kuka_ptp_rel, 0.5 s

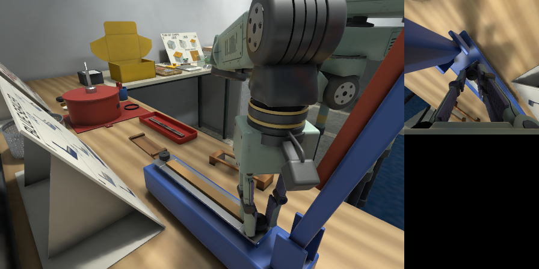R joints 28 105 -80 83 -76 102 3, 765 141 910, 0 0 -100, 81 -58 0, 22. Torso joints 554. Base. Camera 979 268 1161, -57 -69 -46, -77 64 0

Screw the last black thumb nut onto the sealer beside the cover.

PTP_REL {A1 0.29, A2 2.54, A3 -2.77, A4 -0.46, A5 2.84, A6 -2.43, A7 49.06}
GRIP(18.7)
SET_torso({t1 -1.2})
